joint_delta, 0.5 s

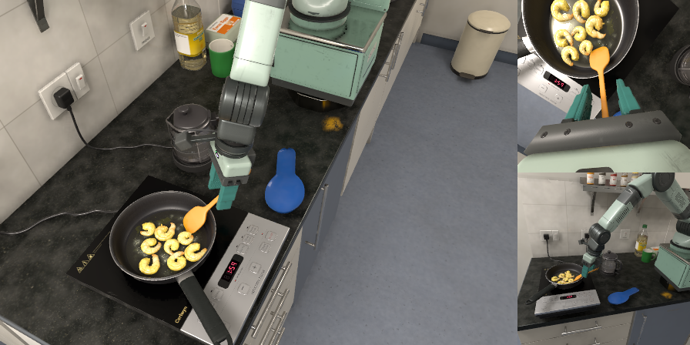R joints -7 50 -1 90 -20 32 -114, 578 -9 1058, 19 -18 -97, -69 -73 0, 46. Camera 1011 296 1713, -59 -30 -75, -44 90 -1

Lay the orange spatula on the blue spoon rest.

R500500500500500500500486
